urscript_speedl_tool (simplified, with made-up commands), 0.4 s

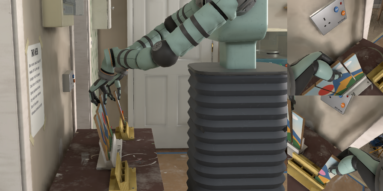R -127 373 1904, 26 94 -24, -97 26 -3, 7, tips 13 30 106, 18 49 106, 3 49 106. L -170 345 1663, 25 94 24, 97 -26 0, 5, tips 13 -29 105, 18 -47 106, 3 -47 105. Base. Camera 531, 0 19 98, 100 0 0

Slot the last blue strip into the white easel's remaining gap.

right: speedl(in_tool([0.000, 0.000, 0.000, 0.00, 0.00, 0.00]), a=5)
right: rq_move(255)
right: set_thumb([0.000, 0.006, -0.003])
right: set_index([0.000, 0.000, -0.001])
right: set_middle([0.000, 0.004, -0.001])
left: speedl(in_tool([-0.007, -0.014, 0.034, -0.02, 0.00, 0.00]), a=5)
left: rq_move(255)
left: set_thumb([0.000, 0.000, 0.000])
left: set_index([0.000, 0.000, 0.000])
left: set_middle([0.000, 0.000, 0.000])
set_base([0.000, 0.000, 0.000])
